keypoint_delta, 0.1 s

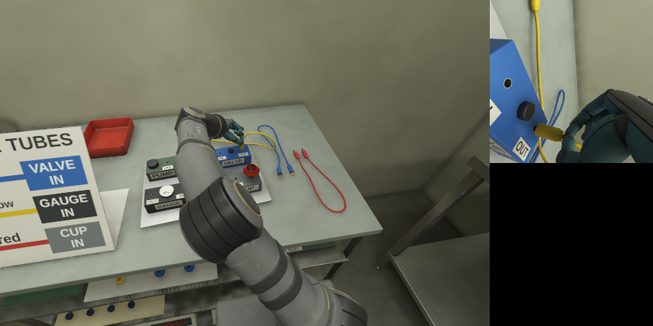R -2 472 557, 70 71 0, 2 -2 100, 0, tips 14 33 90, 16 44 92, 5 37 57. Base. Head -10 46. Camera 559, 0 72 70, 100 0 0

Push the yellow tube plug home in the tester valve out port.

R501519500501499492501499501t504521485i505479481m500500497 B500500500 E500500
